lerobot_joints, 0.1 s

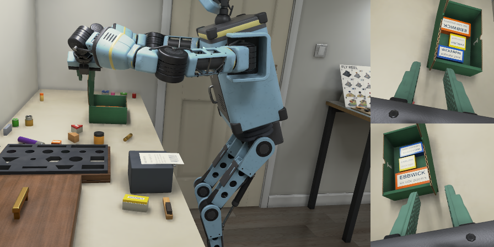R joints 107 21 -66 30 114 -94 -83, 663 -188 207, -7 71 -70, 100 9 -1, 37. L joints 104 39 -71 63 118 -79 -63, 630 201 209, 6 -71 -70, -100 -9 1, 35. Torso joints 448. Base. Camera 397 1507 434, -12 -95 -28, -99 10 9
{"right_j1.pos": 107.4, "right_j2.pos": 20.9, "right_j3.pos": -66.1, "right_j4.pos": 30.2, "right_j5.pos": 114.2, "right_j6.pos": -94.4, "right_j7.pos": -82.8, "right_grip.pos": 33, "left_j1.pos": 104.1, "left_j2.pos": 38.5, "left_j3.pos": -71.0, "left_j4.pos": 63.0, "left_j5.pos": 118.4, "left_j6.pos": -78.7, "left_j7.pos": -63.0, "left_grip.pos": 31, "t1.pos": 448.5, "forward.pos": 0.0, "left.pos": 0.0, "turn_left.pos": 0.0}

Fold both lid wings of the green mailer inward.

{"right_j1.pos": 107.0, "right_j2.pos": 21.0, "right_j3.pos": -66.0, "right_j4.pos": 30.8, "right_j5.pos": 114.2, "right_j6.pos": -93.9, "right_j7.pos": -82.6, "right_grip.pos": 33, "left_j1.pos": 103.9, "left_j2.pos": 38.2, "left_j3.pos": -71.1, "left_j4.pos": 62.9, "left_j5.pos": 118.2, "left_j6.pos": -78.3, "left_j7.pos": -62.8, "left_grip.pos": 31, "t1.pos": 448.5, "forward.pos": 0.2, "left.pos": 0.2, "turn_left.pos": 0.0}
